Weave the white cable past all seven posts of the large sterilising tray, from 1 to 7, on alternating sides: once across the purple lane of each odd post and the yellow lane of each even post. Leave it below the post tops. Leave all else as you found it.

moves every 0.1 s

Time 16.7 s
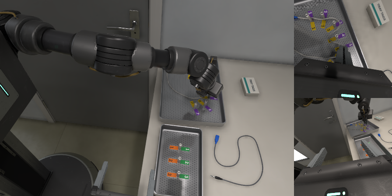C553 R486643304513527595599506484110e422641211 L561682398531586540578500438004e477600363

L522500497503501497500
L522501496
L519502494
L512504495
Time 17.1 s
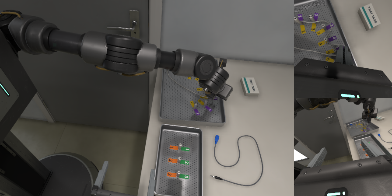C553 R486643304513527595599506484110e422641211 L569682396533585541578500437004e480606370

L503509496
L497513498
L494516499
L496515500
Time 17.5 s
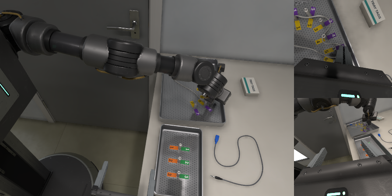C553 R486643304513527595599506485110e422641211 L568688395533585541578500437004e480610371

L499511500500500500511
L500506501
hold
hold
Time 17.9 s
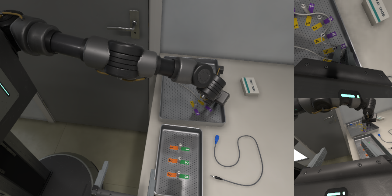C553 R486643304513527595599506485110e422641211 L568691396533585541578500437015e480612371

hold
hold
hold
L500487500
L500475500
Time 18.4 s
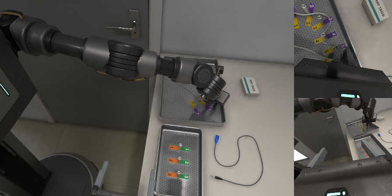C553 R486643304513527595599506485110e422641211 L568690396533585541578500437015e480610370

L499471500500503499500
L496479501500507499500
L494489502501511498500
L493496504501515497503
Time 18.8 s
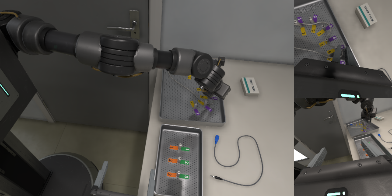C553 R486643304513527595599506485110e422641211 L567680396539584538572499430015e477602364

L492499504501517496500
L492499504501518495500
L492499503501518496500
L492499503501518496500
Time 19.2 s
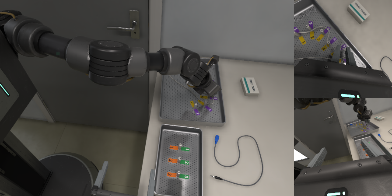C553 R486643304513527595599506485110e422641211 L564680397551581529554496416018e473601356

L492499503501517496500
L491500503501517496503
L491500503501517496500
L491500503501518496500
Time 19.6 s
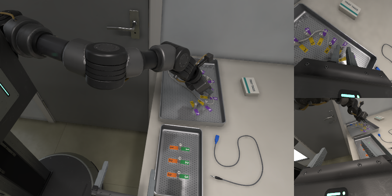C553 R486643304513527595599506485110e422641211 L560679398561578516531495405021e472601353

L491500503500518496500
L491500503500518496500
L491500503501517496500
L490500503501517496500e508498515
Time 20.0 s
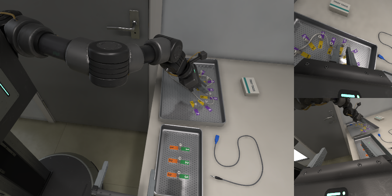C553 R486643304513527595599506485110e422641211 L556679400568573498502496400021e473602356

L490500502500518496503e509499519
L490499503500518496500
L489500503501518496500
L490500503501518496500
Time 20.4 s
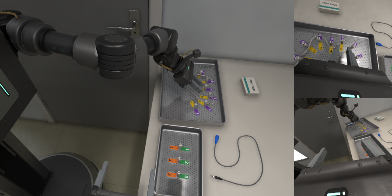C553 R486643304513527595599506485110e422641211 L552679401570569481476498403024e477602364

L489500502500518496500
L490500502500517497500e512501533
L493500502500511498500e508498524
Le503496511
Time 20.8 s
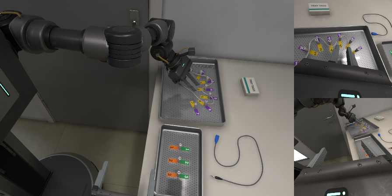C553 R486643305513527595599506484110e422641211 L548679402568566467456500410024e481603375

hold
hold
hold
L501515503500502500500e504504512
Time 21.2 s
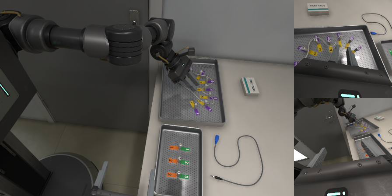C553 R486643304513527595599506485110e422641211 L548679401568566467455500410024e482602376

L502529504500504500500e506511520
L502530504
L501520502500502500500
L499509499
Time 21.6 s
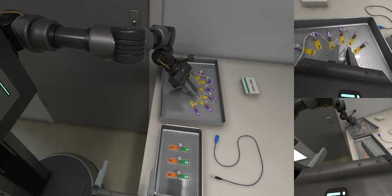C553 R486643305513528595599506484110e422641211 L549690403566566464452500412024e483608382

hold
hold
L500499501500500500483
hold
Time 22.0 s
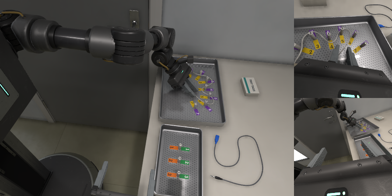C553 R486643304513527595599506485110e422641211 L548690402566566463451500413023e483608382

hold
hold
hold
L500500500
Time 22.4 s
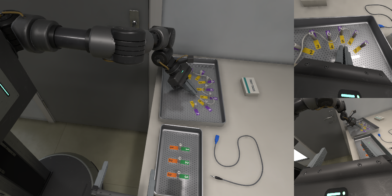C553 R486643304513527595599506485110e422641211 L548690402566566463451500413004e483608382

hold
hold
hold
L498496498
L497493495500499500500
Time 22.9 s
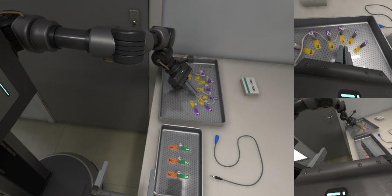C553 R486643304513527595599506485110e422641211 L548690402566566463451500413004e483608382

L494493489500497500500
L490495484500494500500
L488497481500493500500
L489496481500492500500
